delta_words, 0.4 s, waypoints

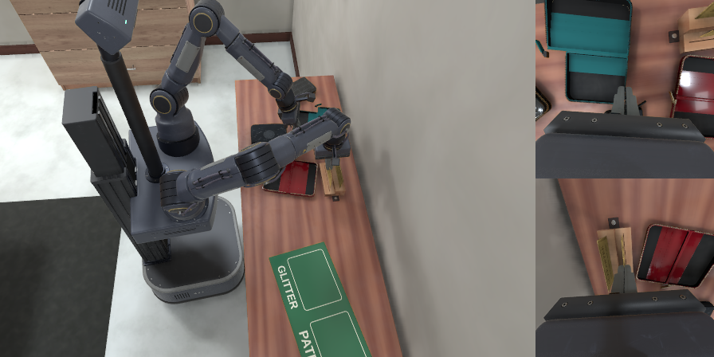R 217 1117 781, 5 100 0, -100 5 -8, 0. L 123 1158 976, 34 94 -5, -15 0 -99, 2. Base. Camera 1210, 1 84 55, 100 -1 0

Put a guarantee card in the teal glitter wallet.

R left 28 up 68 away 24 tipaway 2 cw 12 tipleft 9 open 1 L left 80 up 33 near 13 cw 32 close 1 B500500500
